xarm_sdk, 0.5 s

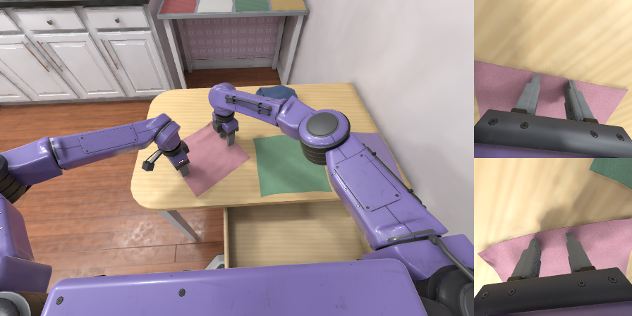R 601 12 814, -1 0 -100, -81 -59 1, 42. L 475 180 814, 0 0 -100, 80 60 0, 41. Base. Head -3 58. Camera 119 -3 1434, 53 -3 -85, -5 -100 0
right.set_servo_cartesian([601.0, 11.9, 813.9, 179.6, 0.0, -53.9])
right.set_gripper_position(383)
left.set_servo_cartesian([474.6, 179.7, 813.8, -179.9, -0.3, 127.1])
left.set_gripper_position(372)
base.move(0.0, 0.0, 0.0)
head.move(-3.1, 58.0)

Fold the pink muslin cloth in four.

right.set_servo_cartesian([600.1, 12.1, 811.7, 179.7, 0.0, -53.4])
left.set_servo_cartesian([473.7, 178.7, 811.8, -179.9, -0.2, 127.1])
